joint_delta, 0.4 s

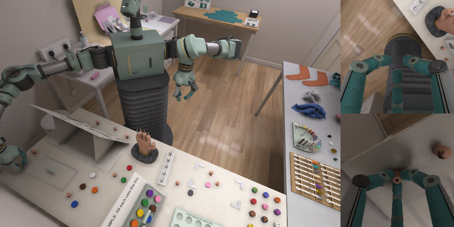R joints 96 81 -120 62 -101 82 56, 361 -697 21, 0 0 -100, 19 98 0, 14, tips 0 -15 147, 13 7 147, -13 8 147. L joints 111 29 -81 105 -113 129 -23, 425 108 322, 0 0 -100, 55 -83 0, 23, tips 0 20 146, 17 -10 146, -17 -10 146. Torso joints 315. Base. Camera 956 -174 844, -62 27 -73, 35 94 6

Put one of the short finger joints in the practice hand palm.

R537509506518459546494486t500508496i489494494m512493494 L500500500500500500500499t500500500i500501500m500500500 B500500500
